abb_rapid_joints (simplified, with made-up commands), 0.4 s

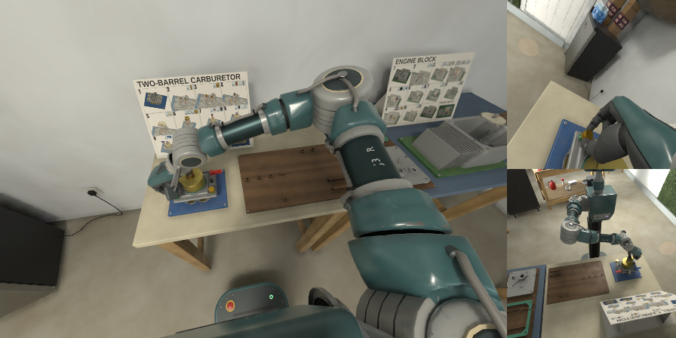R joints 97 14 -108 105 78 -37 20, 431 187 79, 4 1 -100, 20 98 2, 5, tips 16 33 124, 15 60 126, 7 45 63, -10 42 56, -22 41 51. Torso joints 677. Base. Head -10 52. Camera 127 -14 543, 60 -11 -79, -17 -98 0
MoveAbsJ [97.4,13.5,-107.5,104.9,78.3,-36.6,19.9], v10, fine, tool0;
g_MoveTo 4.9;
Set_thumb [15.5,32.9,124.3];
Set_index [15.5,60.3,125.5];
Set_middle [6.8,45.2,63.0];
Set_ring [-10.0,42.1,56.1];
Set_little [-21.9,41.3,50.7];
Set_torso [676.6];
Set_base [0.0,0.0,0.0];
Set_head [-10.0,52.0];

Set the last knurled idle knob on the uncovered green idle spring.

MoveAbsJ [97.4,13.5,-107.6,104.9,78.3,-36.6,20.0], v10, fine, tool0;
g_MoveTo 10.0;
Set_thumb [7.5,30.1,124.4];
Set_index [23.5,63.3,125.6];
Set_middle [6.8,45.2,66.0];
Set_ring [-10.0,40.7,60.2];
Set_little [-21.1,40.0,53.6];
Set_base [0.1,-0.1,0.0];
